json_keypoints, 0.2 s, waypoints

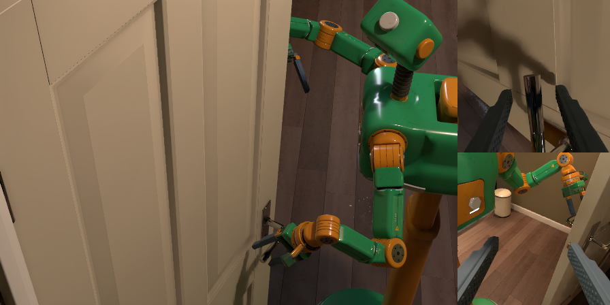R 330 -53 1194, -42 83 -36, 88 47 4, 80. L 338 362 1009, 60 -21 -77, 72 -26 64, 50. Camera 266 1425 2364, 11 -71 -69, -99 -16 1
{"right": {"points": [380.5, -153.2, 1237.3, 285.7, -76.7, 1191.8, 374.0, -30.0, 1196.3]}, "left": {"points": [266.1, 387.3, 1101.1, 363.3, 352.5, 1030.8, 312.9, 370.8, 986.5]}}

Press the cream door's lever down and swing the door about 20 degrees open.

{"right": {"points": [379.0, -154.5, 1237.5, 284.3, -78.0, 1192.0, 372.6, -31.2, 1196.7]}, "left": {"points": [263.2, 387.4, 1104.6, 360.4, 352.8, 1034.2, 310.0, 371.2, 989.9]}}
